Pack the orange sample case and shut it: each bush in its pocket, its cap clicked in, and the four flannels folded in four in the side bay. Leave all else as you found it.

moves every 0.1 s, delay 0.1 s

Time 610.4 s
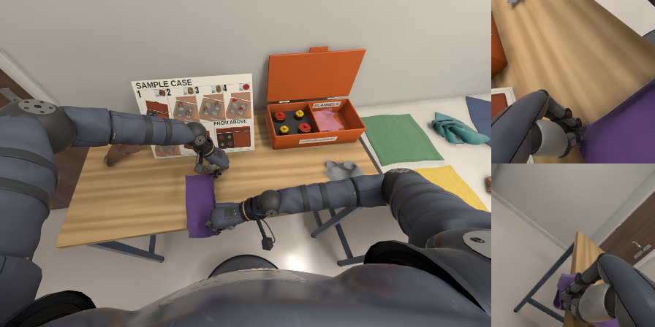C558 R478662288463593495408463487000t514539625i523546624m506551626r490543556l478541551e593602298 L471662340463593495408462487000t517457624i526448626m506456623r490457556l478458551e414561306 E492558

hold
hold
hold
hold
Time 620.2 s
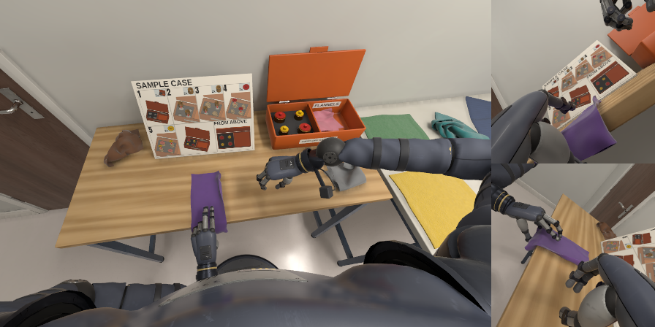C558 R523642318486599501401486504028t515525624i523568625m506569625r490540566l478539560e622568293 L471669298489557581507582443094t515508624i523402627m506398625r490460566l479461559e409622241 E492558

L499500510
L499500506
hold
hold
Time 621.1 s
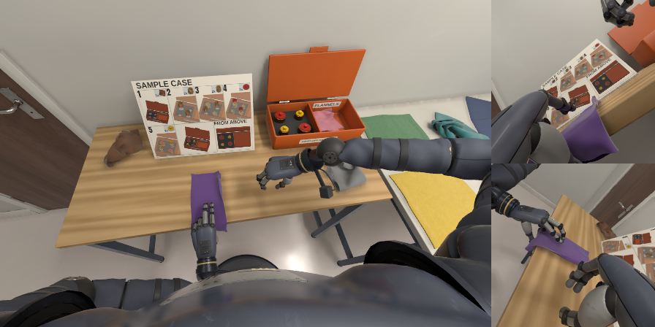C558 R523642318486599501401486504028t515525624i523568625m506569625r490540566l478539560e622568293 L471669299489557581507582443085t515504624i523405627m506402625r490460566l479461559e409622241 E492558

L501497490t500495500m500505500
L501496491t500495500i501494498m500505500
L501495492t500495500i501491498m500505500e499499500
L501495492t500495500m500505500
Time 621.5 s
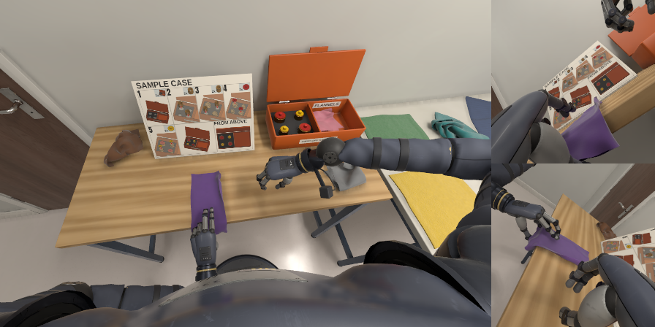C558 R523642318486599501401486504028t515525624i523568625m506569625r490540566l478539560e622568293 L472668294489557581507582443077t515498624i523404627m506408625r490460566l479461559e409622239 E492558

L501494494t500495500m500505500
L501493495t500495500m500505500
L501492496t500495500m500505500
L500493497t500496500m500505500e497500493
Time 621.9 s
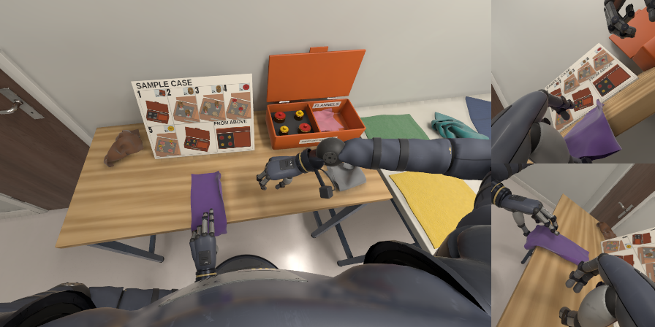C558 R523643318486599501401486504028t515525624i523568625m506569625r490540566l478539560e622568293 L472665292489557581507582443071t515492624i524398626m506414625r490460566l479461559e408622239 E492558

L500493498t500496500m500505500e496500491
L500493499t500496500m500505500e497499491
L500492499m500505500
L500493499t500497500m500505500
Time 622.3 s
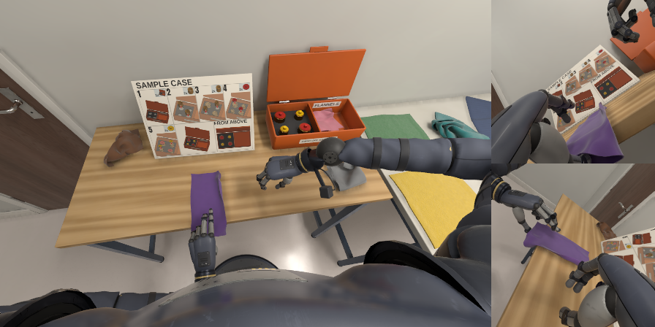C558 R523642318486599501401486504028t515525624i523568625m506569625r490540566l478539560e622568293 L472662291488557581508582443064t515488624i524398625m506420625r490460566l479461559e406621235 E492558

L500496499t500497500m500505500
L500500499t500497500m500505500
L501503498t500497500m500505500
L501503498m500505500
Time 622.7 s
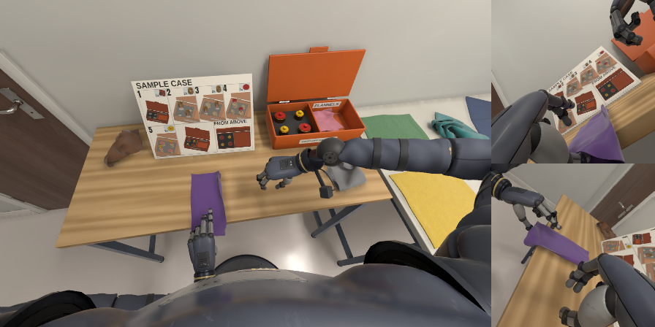C558 R523642318486599501401486504028t515525624i523568625m506569625r490540566l478539560e622568293 L472661291489557581507582443057t515484624i524398625m506426625r490460566l479461559e406621235 E492558

L500503498t500497500m500505500
L500502498m500505500
L500502498t500497500m500505500
L500503498m500505500
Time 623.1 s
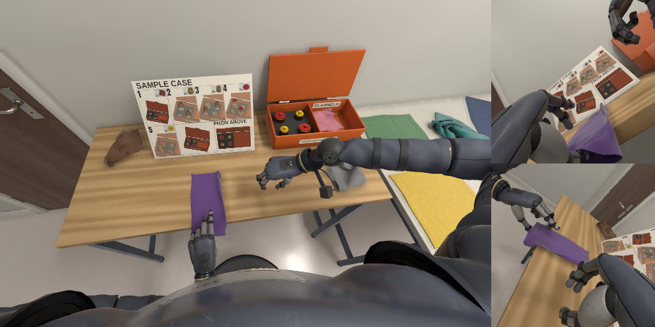C558 R523642318486599501401486504028t515525624i523568625m506569625r490540566l478539560e622568293 L472662290489557581507582443051t515482624i524398625m506432625r490460566l479461559e407621235 E492558

L500503498t500497500m500505500
L501503498m500505500
L501503498t500497500m500505500
L500503498t500497500m500505500
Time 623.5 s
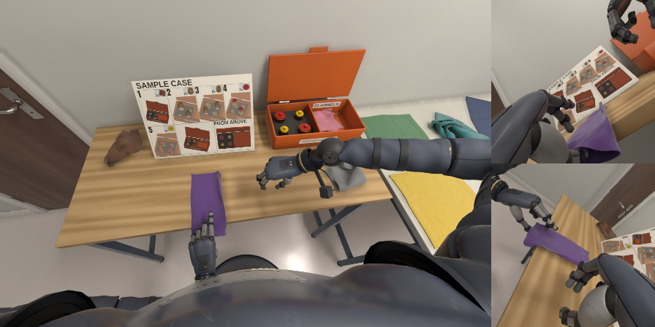C558 R523642318486599501401486504028t515525624i523568625m506569625r490540566l478539560e622568293 L473664289489557581507582443046t515479624i524398625m506439626r490460566l479461559e407622234 E492558

L500502498t500497500m500505500
L500502498t500497500m500505500
L500503498t500497500m500505500
L500503498t500497500m500505500
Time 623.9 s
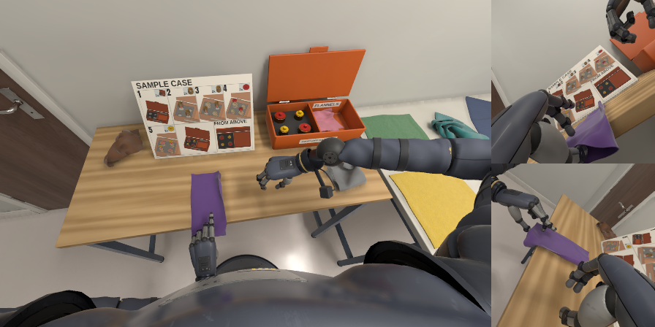C558 R523642318486599501401486504028t515525624i523568625m506569625r490540566l478539560e622568293 L473665288489557581507582443039t515475624i524398625m506445626r490460566l479461559e408622234 E492558

L500503498t500497500m500506500
L500502498t500497500m500506500
L500501498t500497500m500505500
L500501499t500496500
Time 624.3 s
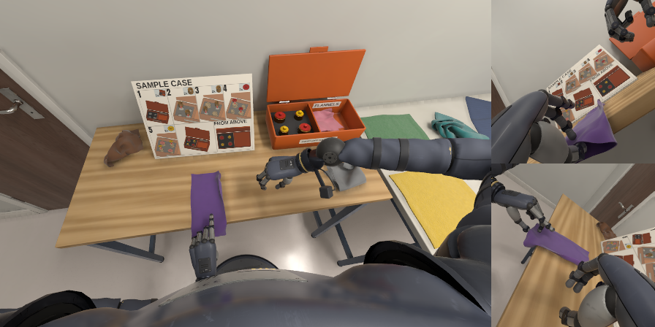C558 R523642318486599501401486504028t515525624i523568625m506569625r490540566l478539560e622568293 L473666287489557581507582443032t515472624i524398625m506451626r490460566l479461559e408622233 E492558

hold
Lt500497500
Lt500497500
Lt500496500
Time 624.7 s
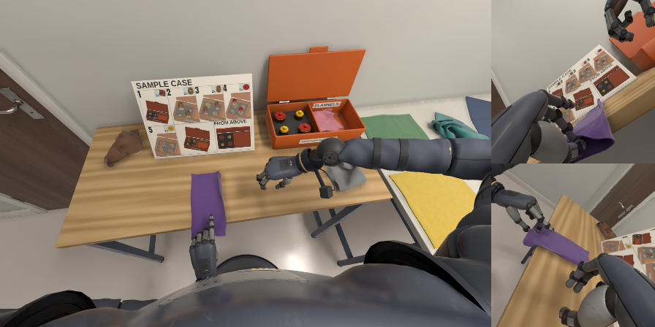C558 R523642318486599501401486504028t515525624i523568625m506569625r490540566l478539560e622568293 L473666287489557581507582443028t515468624i524398625m506453626r490460566l479461559e408622233 E492558

Lt500496500
Lt500496500
Lt500496499
Lt500495500
hold
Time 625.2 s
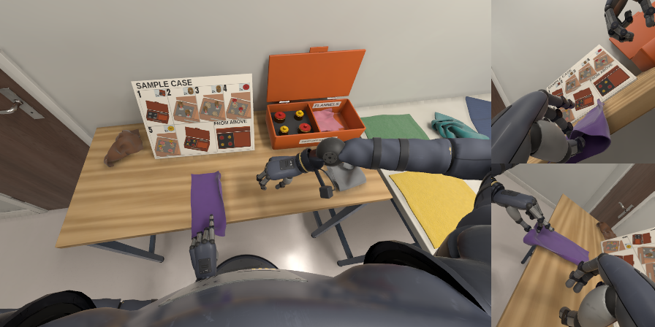C558 R523642318486599501401486504028t515525624i523568625m506569625r490540566l478539560e622568293 L473666287489557581507582443025t516465625i524398625m506452626r490460566l479461559e408622233 E492558

Lt499506500i500514503m501490500
Lt499526498i500522501m500461498
L500499499t499536498i500510500m500456497
Lt500533499i500494497m499466498
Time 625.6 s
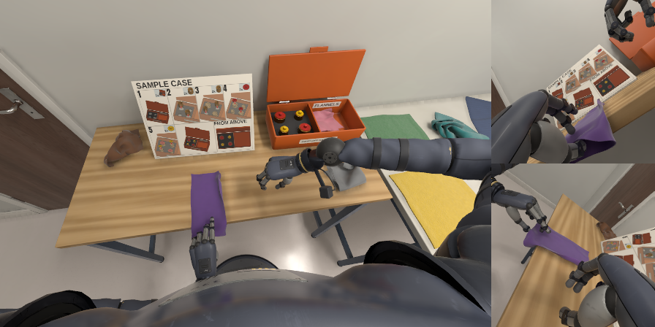C558 R523642318486599501401486504028t515525624i523568625m506569625r490540566l478539560e622568293 L473666287489557581507582443050t515484625i524417628m507420626r490460566l479461559e408622233 E492558

Lt500525499i500481498m500476499
Lt500513500i500488499m500487500
Lt500507500i500493499m500492500
hold
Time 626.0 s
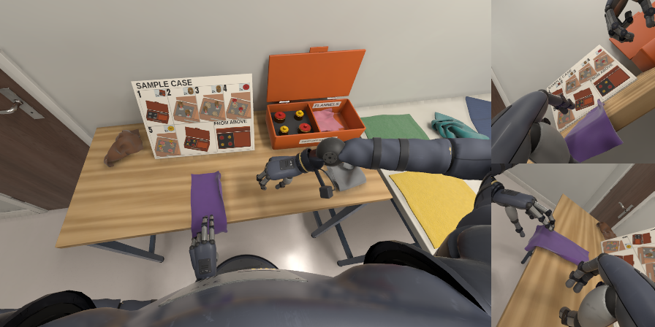C558 R523642318486599501401486504028t515525624i523568625m506569625r490540566l478539560e622568293 L473666287489557581507582443095t515509624i524400626m506398625r490460566l479461559e408622233 E492558

hold
hold
hold
L500499499
hold
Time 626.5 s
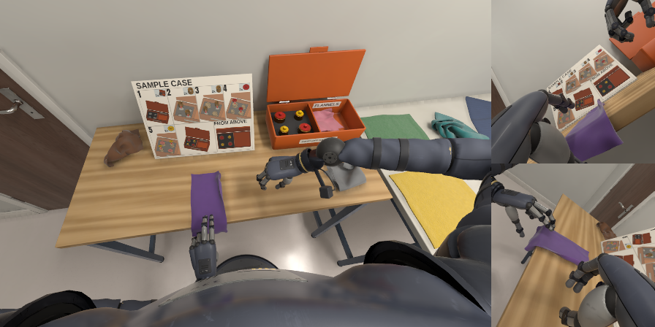C558 R523642318486599501401486504028t515525624i523568625m506569625r490540566l478539560e622568293 L473666287489557581507582443096t515509624i524398625m506397625r490460566l479461559e408622233 E492558

L500499499
L500499499
hold
L501499499
hold
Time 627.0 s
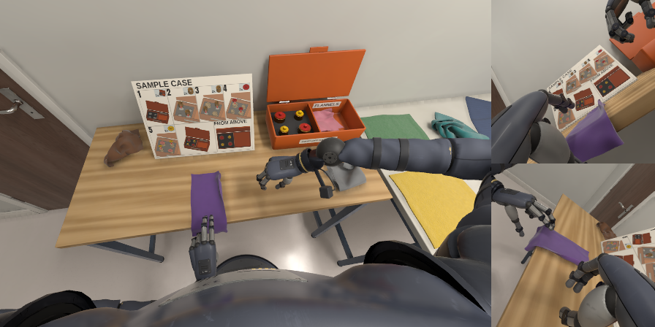C558 R523642318486599501401486504028t515525624i523568625m506569625r490540566l478539560e622568293 L473665287489557581507582443096t515509624i524398625m506397625r490460566l479461559e408622233 E492558

L500499499
hold
hold
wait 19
L500505503
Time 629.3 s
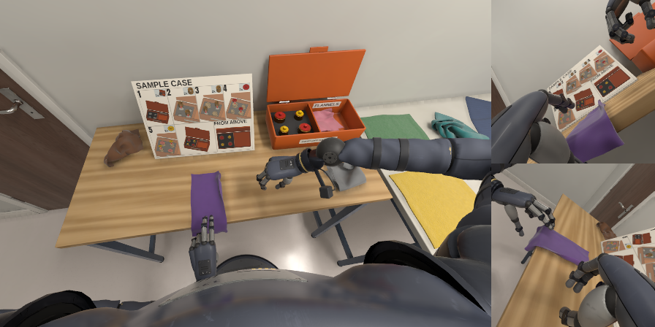C558 R523642318486599501401486504028t515525624i523568625m506569625r490540566l478539560e622568293 L473665286489557581507582443096t515509624i524398625m506397625r490460566l479461559e408622233 E492558

L499510506
L499512509
L499513509
L499514508
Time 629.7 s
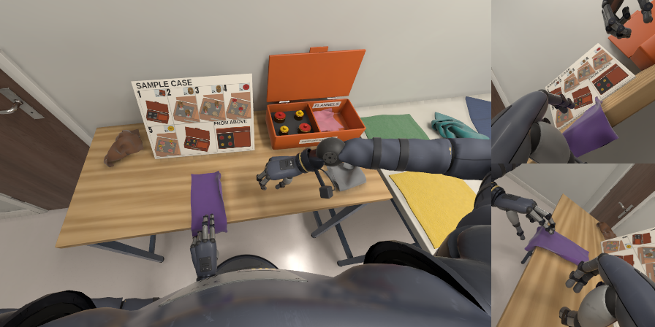C558 R523642318486599501401486504028t515525624i523568625m506569625r490540566l478539560e622568293 L473670289489557581507582443096t515509624i524398625m506397625r490460566l479461559e410623234 E492558

L498514507
L499514506
L499512505
L499507502
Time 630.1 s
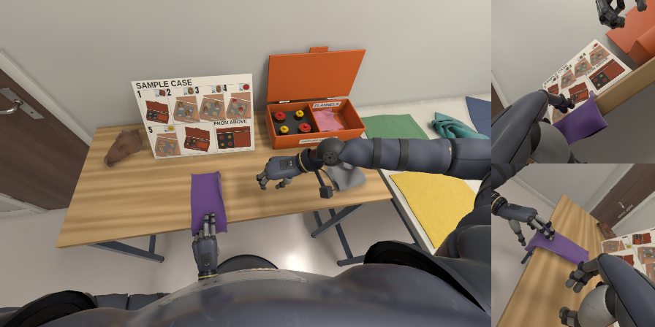C558 R523642318486599501401486504028t515525624i523568625m506569625r490540566l478539560e622568293 L472676292489557581507582443096t515509624i524398625m506397625r490460566l479461559e413624235 E492558

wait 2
L500500500
hold
L500500502
L500500504
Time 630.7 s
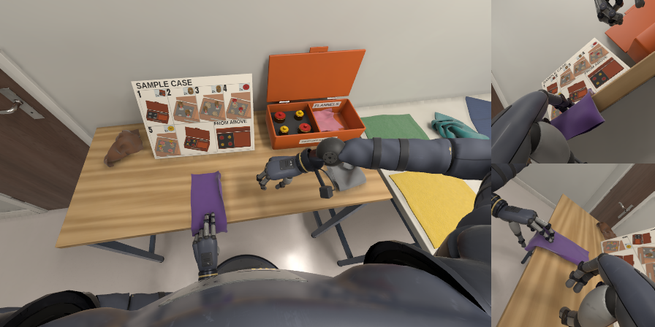C558 R523642318486599501401486504028t515525624i523568625m506569625r490540566l478539560e622568293 L472676293489557581507582443096t515509624i524398625m506397625r490460566l479461559e413624235 E492558

L500500506
L499500505e500500506
L499500503
hold
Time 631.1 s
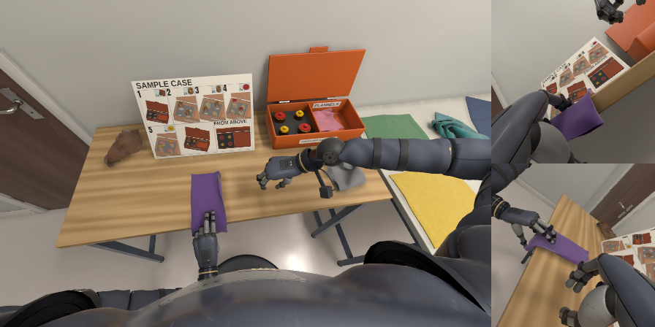C558 R523642318486599501401486504028t515525624i523568625m506569625r490540566l478539560e622568293 L472676294489557581507582443096t515509624i524398625m506397625r490460566l479461559e413624237 E492558

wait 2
L501498497
L501497494
L501497492
L501498492
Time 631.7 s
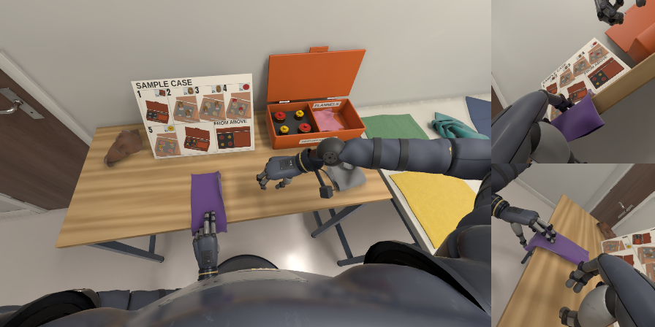C558 R523642318486599501401486504028t515525624i523568625m506569625r490540566l478539560e622568293 L472675293489557581507582443096t515509624i524398625m506397625r490460566l479461559e412624236 E492558

L501500492
L501502492
L501505494
L500506497
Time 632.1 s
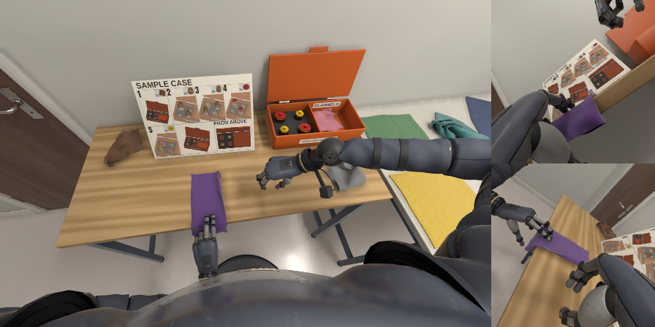C558 R523642318486599501401486504028t515525624i523568625m506569625r490540566l478539560e622568293 L472676290489557581507582443096t515509624i524398625m506397625r490460566l479461559e413624234 E492558

L500504499
hold
Lm500502501
L500501500
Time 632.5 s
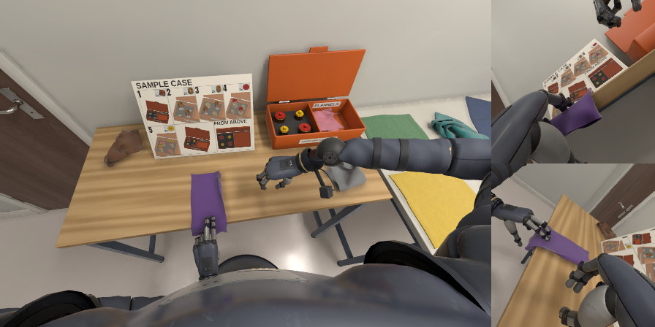C558 R523642318486599501401486504028t515525624i523568625m506569625r490540566l478539560e622568293 L472677289489557581507582443096t515509624i524396625m506396625r490460566l479461559e414625234 E492558

Li499503501
L500501502m500503501
L499501504
L499501505i500504501m500504500
L499501506
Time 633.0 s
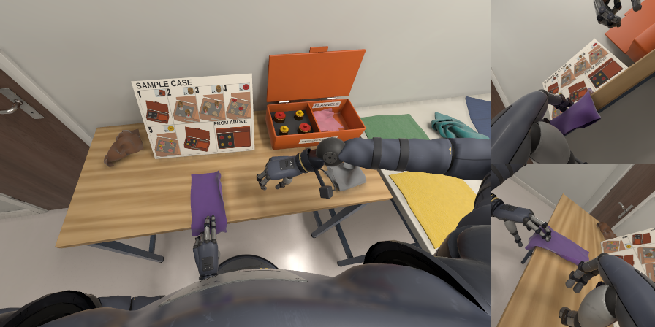C558 R523642318486599501401486504028t515525624i523568625m506569625r490540566l478539560e622568293 L472677290489557581507582444096t515509624i523396625m506396625r490460566l479461559e414625234 E492558

L499501506
L499501506m501504501
Li500504501
hold
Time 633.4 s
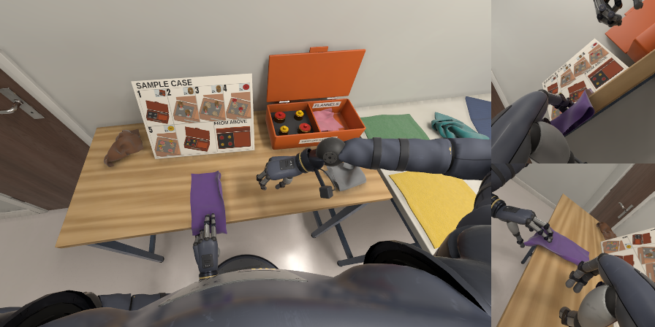C558 R523642318486599501401486504028t515525624i523568625m506569625r490540566l478539560e622568293 L472677292489557582507582444096t515509624i524397625m507397625r490460566l479461559e413625235 E492558

hold
Lm500503501
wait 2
L499498502
L499493502m499504500
L499488506
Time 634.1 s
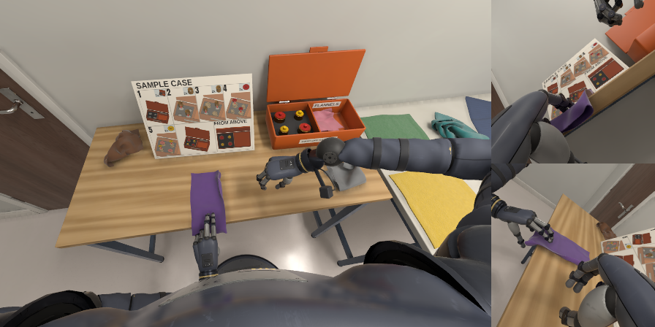C558 R523642318486599501401486504028t515525624i523568625m506569625r490540566l478539560e622568293 L472676292489557581507582444095t515509624i524399626m507399626r490460566l479461559e412624235 E492558

L499486511i500499500m500499499
L498488513i500497500m500497500
L499491512
L499494509m500498500
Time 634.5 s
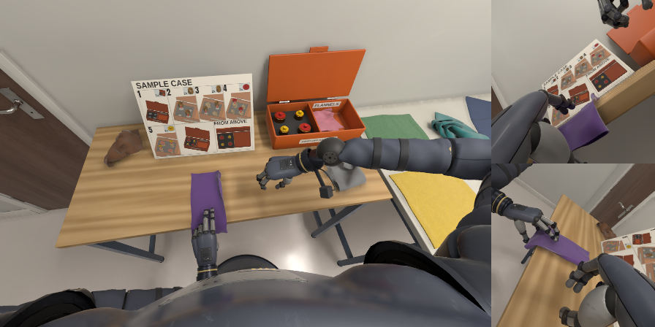C558 R523642318486599501401486504028t515525624i523568625m506569625r490540566l478539560e622568293 L471671296489557581507582443096t515509624i524398625m506399625r490460566l479461559e410623237 E492558

hold
hold
hold
L500498501
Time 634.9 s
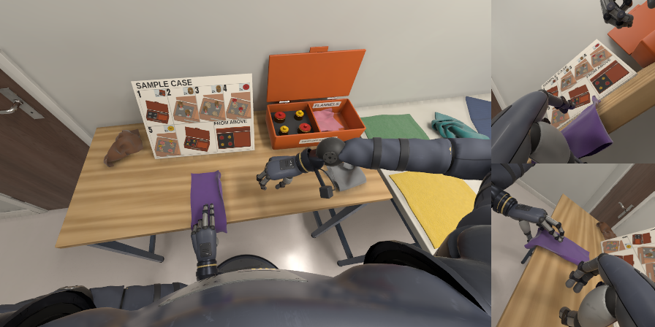C558 R523642318486599501401486504028t515525624i523568625m506569625r490540566l478539560e622568293 L471670298489557581507582443095t515509624i524399626m506397625r490460566l479461559e409622238 E492558

L499496503e498498505
L499494504
L499494504
hold
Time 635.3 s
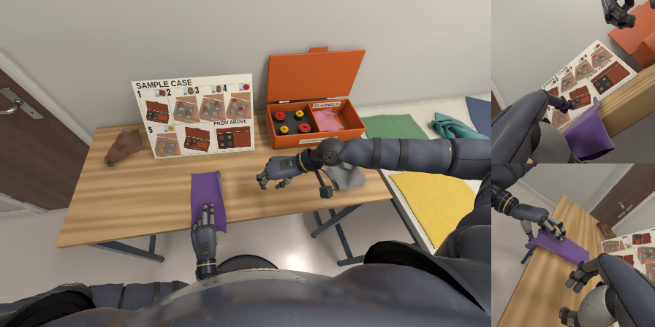C558 R523643318486599501401486504028t515525624i523568625m506569625r490540566l478539560e622568293 L471668299489557581507582443095t515509624i524399626m506397625r490460566l479461559e408622239 E492558

L500499501
hold
hold
L500498498t500494500i500501499m500505500
L501496496i500501499
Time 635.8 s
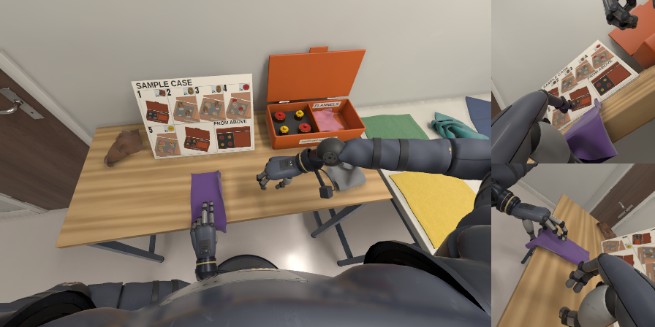C558 R523643318486599501401486504028t515525624i523568625m506569625r490540566l478539560e622568293 L471668300489557581507582443095t515509624i524399626m506397625r490460566l479461559e408622239 E492558

L501496495t500495500i500501499m500505500
L501496495t500495500i500498499m500505500
L500496494t500494500i501497498m500505500
L500496494i501494498m500505500
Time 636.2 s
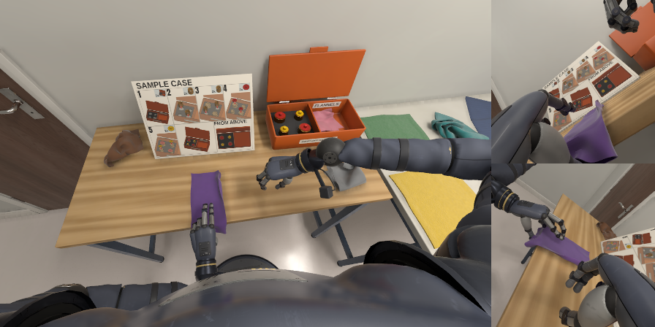C558 R523642318486599501401486504028t515525624i523568625m506569625r490540566l478539560e622568293 L471666298489557581507582443081t515501624i523405627m506404625r490460566l479461559e407621238 E492558

L500496495t500495500i501491498m500505500
L501496495t500495500m500505500
L501497494t500495500i500493498m500505500
L501497494t500495500m500505500
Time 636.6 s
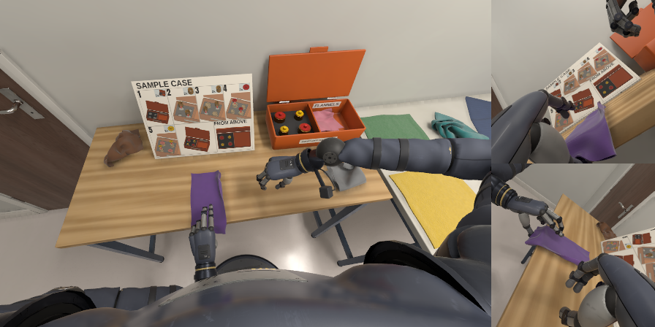C558 R523642318486599501401486504028t515525624i523568625m506569625r490540566l478539560e622568293 L472664295489557581508582443075t515495624i524399626m506411625r490460566l479461559e407621237 E492558

L501496495t500495500m500505500
L501496495t500495500m500505500
L500496496t500496500m500505500
L500496496t500496500m500505500
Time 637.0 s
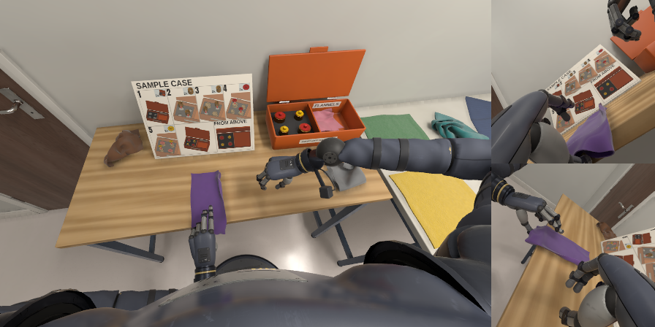C558 R523642318486599501401486504028t515525624i523568625m506569625r490540566l478539560e622568293 L472663293489557581507582443067t515489624i524397625m506417625r490460566l479461559e406621236 E492558

L500495496t500497500m500505500
L501496496t500497500m500505500
L501498497t500497500m500505500
L501501498m500505500
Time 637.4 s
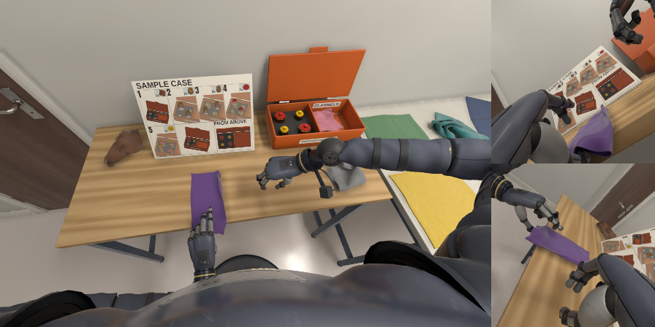C558 R523642318486599501401486504028t515525624i523568625m506569625r490540566l478539560e622568293 L472661292489557581507582443061t515486624i524397625m506423625r490460566l479461559e406621235 E492558

L500502498t500497500m500505500
L500503498m500505500
L500503498t500498500m500505500
L500503498t500498500m500505500
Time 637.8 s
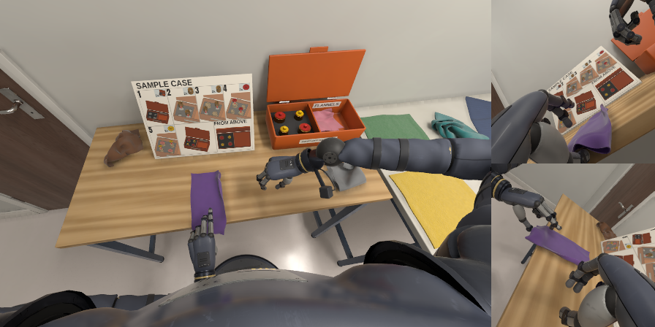C558 R523643318486599501401486504028t515525624i523568625m506569625r490540566l478539560e622568293 L472662291489557581507582443055t515483624i524397625m506429625r490460566l479461559e406621235 E492558

L500503498t500498500m500505500
L501503498t500498500m500505500
L501502498t500498500m500505500
L500502498t500498500m500505500
